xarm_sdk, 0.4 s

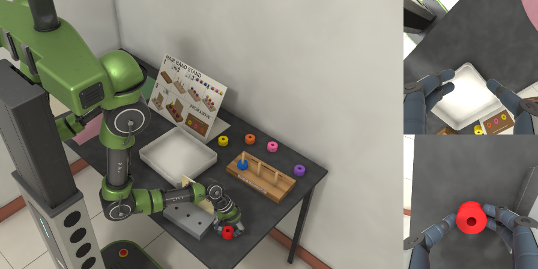R 343 -395 804, 0 0 -100, -39 92 0, 38, tips 0 -28 144, 12 26 146, -12 28 146. L 360 201 993, 0 0 -100, 71 71 0, 50, tips 0 34 145, 12 -33 146, -12 -33 146. Base. Camera -394 -983 2214, 52 51 -69, 70 -71 0
right.set_servo_cartesian([343.2, -394.8, 804.0, -179.8, -0.1, -157.3])
right.set_gripper_position(257)
right.move_thumb(0.0, -28.3, 144.4)
right.move_index(11.5, 26.2, 146.3)
right.move_middle(-11.5, 27.6, 145.9)
left.set_servo_cartesian([359.7, 201.3, 993.3, -179.8, 0.0, 135.2])
left.set_gripper_position(337)
left.move_thumb(0.0, 34.0, 145.0)
left.move_index(11.5, -33.1, 146.4)
left.move_middle(-11.5, -33.1, 146.4)
base.move(0.0, 0.0, 0.0)

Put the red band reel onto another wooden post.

right.set_servo_cartesian([344.9, -397.3, 823.6, -179.8, -0.1, -157.3])
right.set_gripper_position(157)
right.move_thumb(0.0, -19.3, 142.3)
right.move_index(11.5, 18.8, 144.8)
right.move_middle(-11.5, 20.3, 144.6)
left.set_gripper_position(336)
left.move_thumb(0.0, 34.4, 144.8)
left.move_index(11.5, -32.8, 146.3)
left.move_middle(-11.5, -32.8, 146.3)
